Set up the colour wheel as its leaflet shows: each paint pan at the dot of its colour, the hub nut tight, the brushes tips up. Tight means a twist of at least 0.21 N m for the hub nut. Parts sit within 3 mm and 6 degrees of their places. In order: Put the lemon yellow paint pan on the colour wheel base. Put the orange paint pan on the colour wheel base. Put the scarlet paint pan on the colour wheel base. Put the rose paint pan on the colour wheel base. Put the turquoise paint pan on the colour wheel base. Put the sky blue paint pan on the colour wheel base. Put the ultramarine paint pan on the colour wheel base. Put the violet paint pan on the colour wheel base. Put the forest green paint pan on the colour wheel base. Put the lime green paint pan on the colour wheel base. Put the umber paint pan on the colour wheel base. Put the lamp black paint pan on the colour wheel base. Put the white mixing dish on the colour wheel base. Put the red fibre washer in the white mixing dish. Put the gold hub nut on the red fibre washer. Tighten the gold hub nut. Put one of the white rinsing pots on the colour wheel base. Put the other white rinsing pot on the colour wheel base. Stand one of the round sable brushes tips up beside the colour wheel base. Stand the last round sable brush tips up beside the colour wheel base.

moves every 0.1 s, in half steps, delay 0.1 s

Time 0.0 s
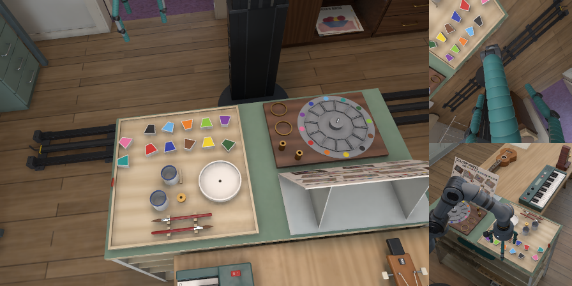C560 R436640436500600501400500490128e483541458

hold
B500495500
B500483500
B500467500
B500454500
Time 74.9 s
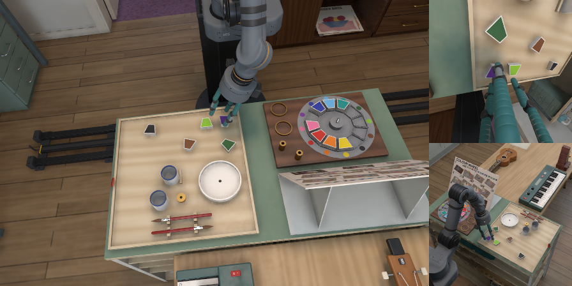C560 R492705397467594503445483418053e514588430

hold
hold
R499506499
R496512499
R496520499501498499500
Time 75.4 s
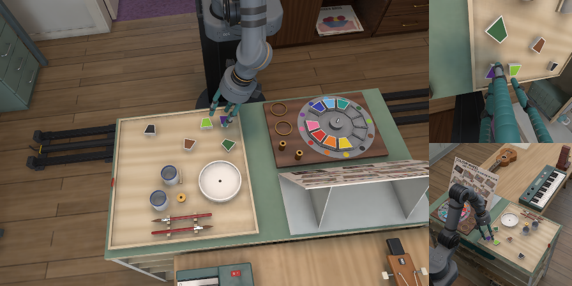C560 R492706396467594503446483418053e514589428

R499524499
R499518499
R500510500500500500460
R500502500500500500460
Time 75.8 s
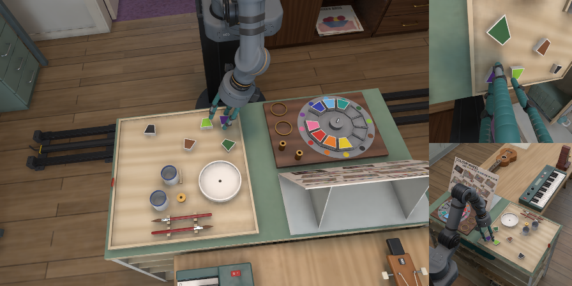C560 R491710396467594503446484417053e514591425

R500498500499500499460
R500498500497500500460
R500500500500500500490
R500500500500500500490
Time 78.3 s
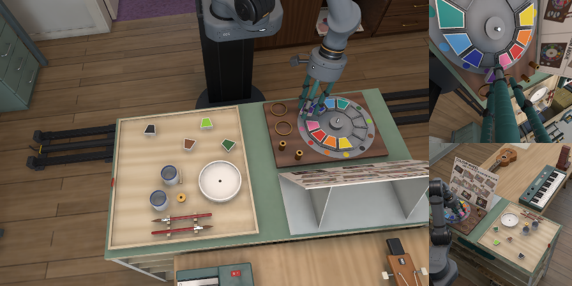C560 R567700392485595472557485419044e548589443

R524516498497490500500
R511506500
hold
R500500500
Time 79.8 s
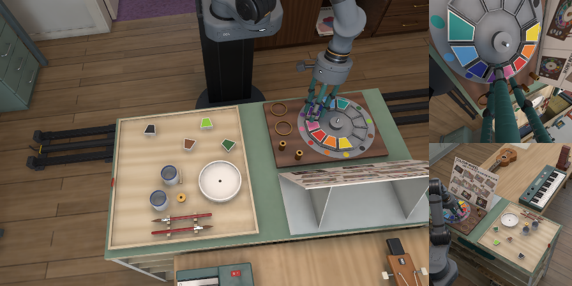C560 R568704392485595471559484420044e551591441

R500514500
R499508501500498500510
R500502500500500500509
R500498500500500500500
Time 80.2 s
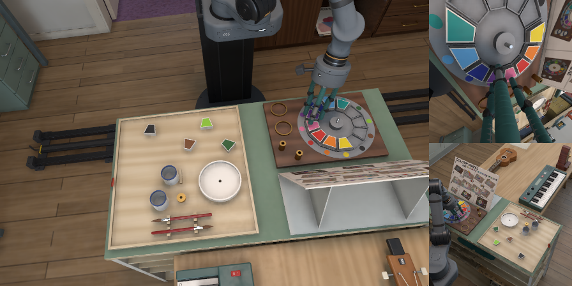C560 R568706392486595471559484421047e552592440

hold
hold
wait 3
R500494500
R496488499501502499500
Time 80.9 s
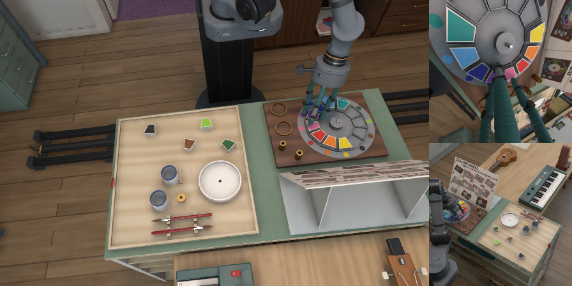C560 R568706392486595471559485421053e552591441

R480480495504510493500
R461474489507520490500
R436476484511532483500
R417482478515542478500
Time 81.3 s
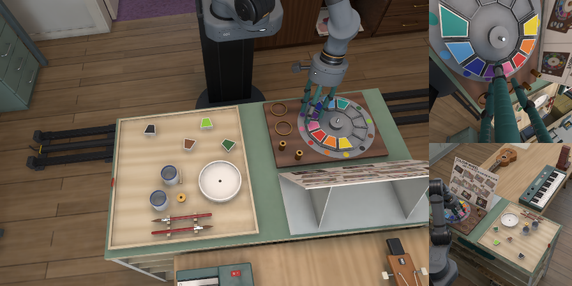C560 R563701391488596475550484415053e542588440

R399492474519550477500
R391498470523554475500
R387502469525558476500
R387504469526560481500
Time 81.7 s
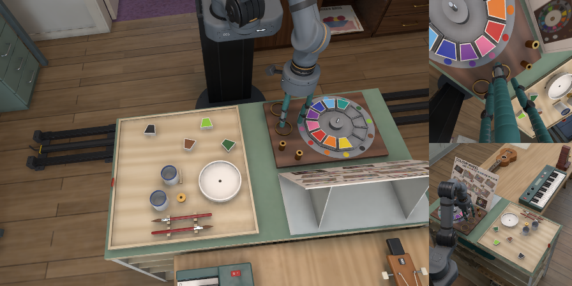C560 R541700385499600492512492401053e522588431

R387506472529560483500
R390508472531558485500
R394510473529556489500
R400514476528552493500
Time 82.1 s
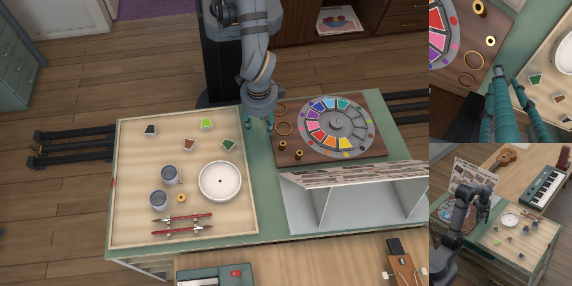C560 R517701379512599512468515407053e504596417

R417516481524542495500
R434516483518530498500
R456512489511518500500
R476510494506512500500
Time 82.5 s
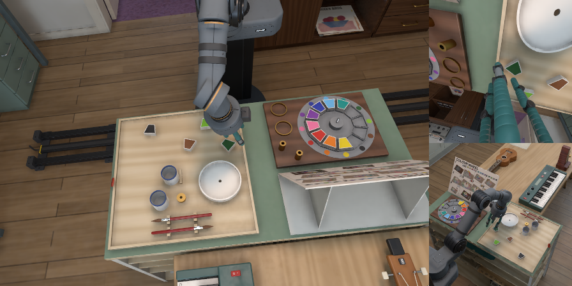C560 R500704375520595524444531423053e491606407

R489504498
hold
R500500500
hold
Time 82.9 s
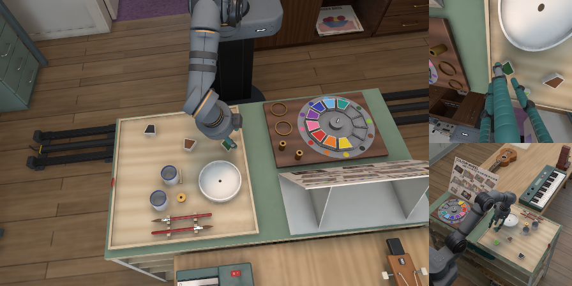C560 R498705374521595525441532426053e490607407

hold
hold
R499506499501500501500
R499514499
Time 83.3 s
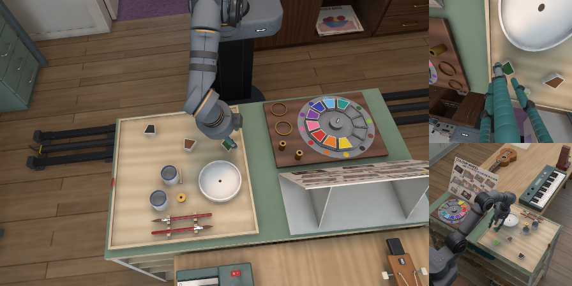C560 R498705374520595525441532426053e490607407

R499520499501500501500
R497524500501500501500
R499518501
R500510500500500500460
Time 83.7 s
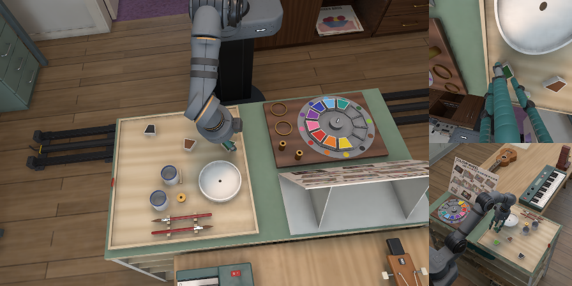C560 R498710374520594526441533426053e490609405

R500502500500500500460
R500500500500500500460
R500498500500500500460
R500500500500500500460
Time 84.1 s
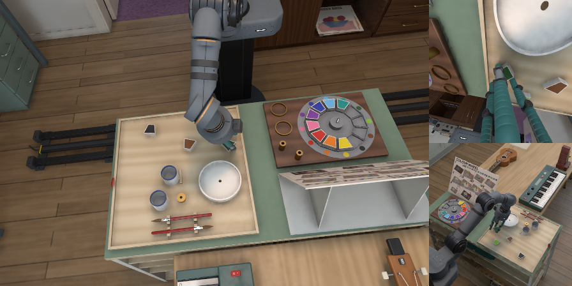C560 R498710374520594526441533426045e490610405

R500500500500500500460
R500500500500500500460
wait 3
R500492500
R504482501
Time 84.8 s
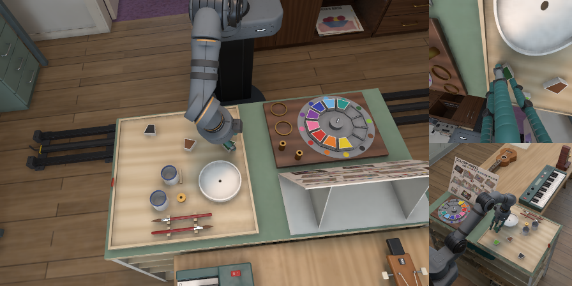C560 R498709374520594526441533426044e490609405

R516464504499494501500
R531450507497488500500
R556440513497482500500
R574438520499474501500
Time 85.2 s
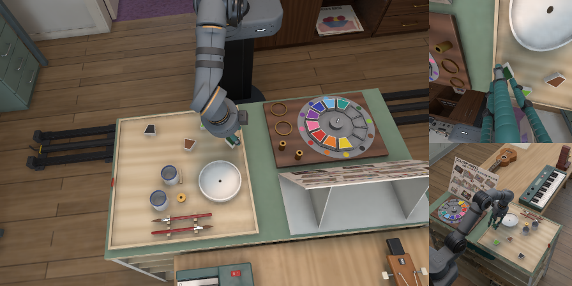C560 R504699376518595525447531421044e495603409

R596450523497466503500
R609466527497462503500
R617480529499460501500
R621486531497458500500
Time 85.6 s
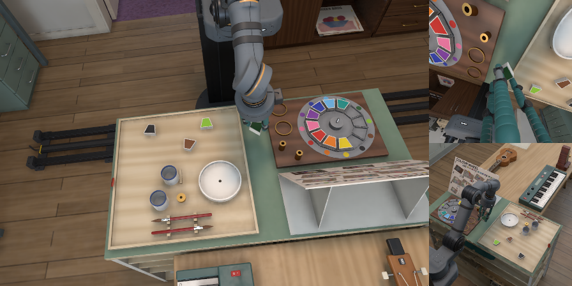C560 R526691381508596527470528409044e512598415

R623492532497456500500
R623492532499456501500
R623496529501456501500
R623498529503456500500
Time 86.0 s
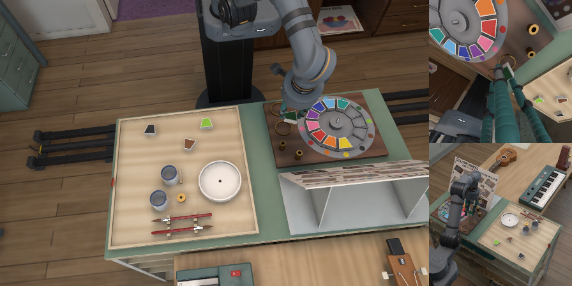C560 R553689388498596527501527404044e531599418

R621500531503456500500
R621502531503456500500
R617508529503458500500
R610516528504460501500
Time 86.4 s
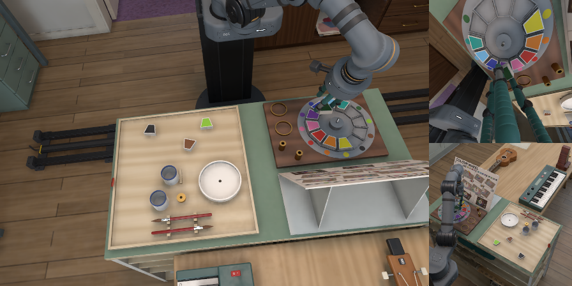C560 R579690394488595528531530410044e552608419

R597526525504466501500
R584536521504472498500
R563542515504480498500
R547542511501486499500
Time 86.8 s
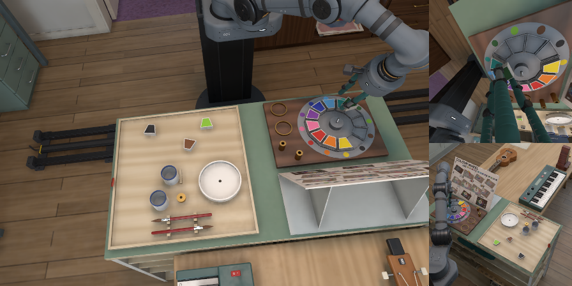C560 R597697399481594528550534420044e570624420

R533532506501490499500
R520520502500494500500
R510510501
hold
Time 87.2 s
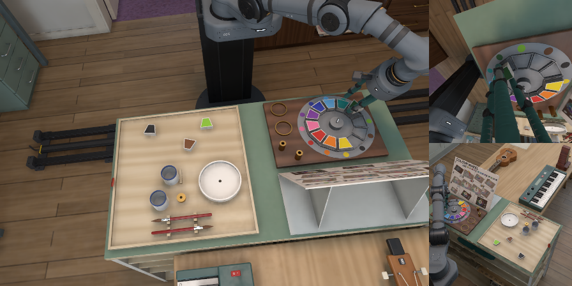C560 R602702400480594528554534423044e575631421

hold
hold
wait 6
R500502497
R500508497499500499500
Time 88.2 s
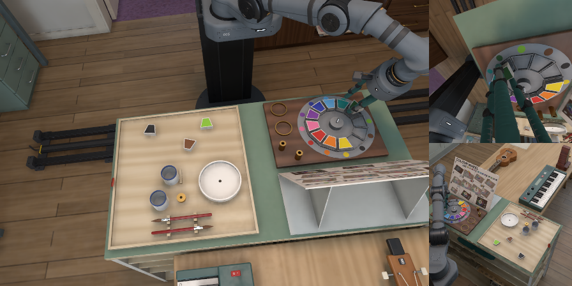C560 R602702400480594528554534423044e575631421

R500516497
R498518496
R500516497
R500510497499500499510
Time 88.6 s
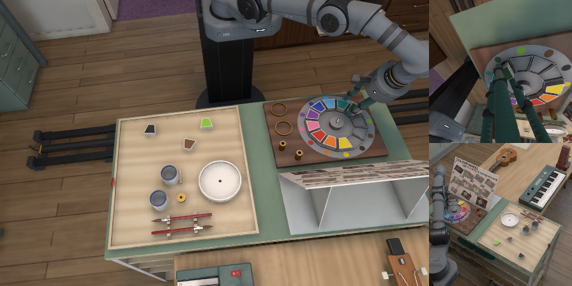C560 R602705399481594527554533423044e575632420

R500504500500500500509
hold
hold
hold
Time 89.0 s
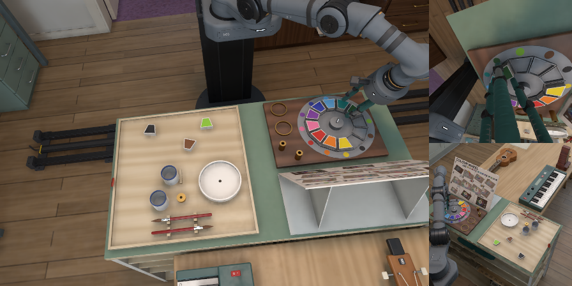C560 R602706399481594527554533423053e575632420

hold
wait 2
R497492500499502499500
R494486500497506500500
R477478498495514506500
